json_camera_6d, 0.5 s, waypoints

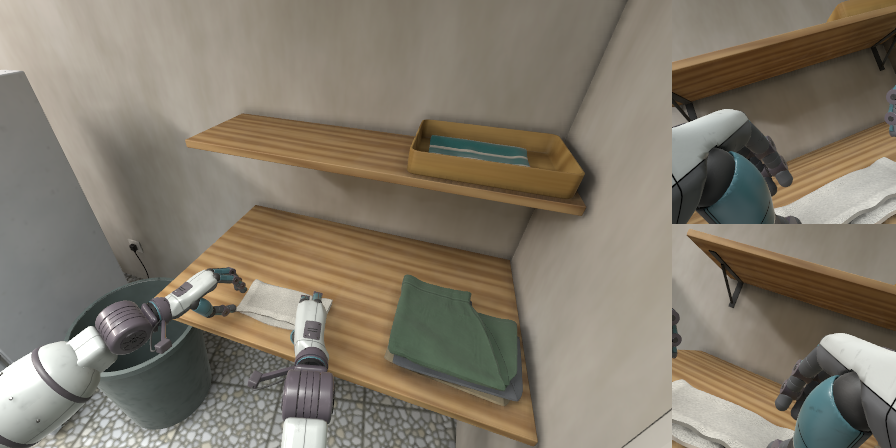R -78 238 789, -15 24 96, 20 -94 27, 34, tips 21 31 153, 30 85 155, 6 86 154. L -270 196 842, 51 38 77, -35 91 -22, 34, tips 21 -31 153, 30 -85 155, 5 -85 154. Base. Camera 1504, 2 -82 -57
{"right": {"position": [-0.078, 0.238, 0.789], "rotation": [-0.970, -0.227, -0.090, 0.196, -0.943, 0.269], "gripper": 0.034, "thumb": [0.021, 0.031, 0.153], "index": [0.030, 0.085, 0.155], "middle": [0.006, 0.086, 0.154]}, "left": {"position": [-0.270, 0.196, 0.842], "rotation": [0.787, 0.159, -0.596, -0.349, 0.912, -0.217], "gripper": 0.034, "thumb": [0.021, -0.031, 0.153], "index": [0.030, -0.085, 0.155], "middle": [0.005, -0.085, 0.154]}, "base": [0.000, 0.000, 0.000]}

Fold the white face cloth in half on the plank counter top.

{"right": {"position": [-0.073, 0.220, 0.823], "rotation": [-0.992, -0.125, -0.030, 0.099, -0.891, 0.443], "gripper": 0.034, "thumb": [0.021, 0.031, 0.153], "index": [0.030, 0.084, 0.154], "middle": [0.006, 0.086, 0.154]}, "left": {"position": [-0.249, 0.182, 0.871], "rotation": [0.795, 0.274, -0.541, -0.497, 0.806, -0.323], "gripper": 0.034, "thumb": [0.021, -0.030, 0.153], "index": [0.030, -0.085, 0.155], "middle": [0.005, -0.085, 0.154]}, "base": [0.000, 0.000, 0.000]}
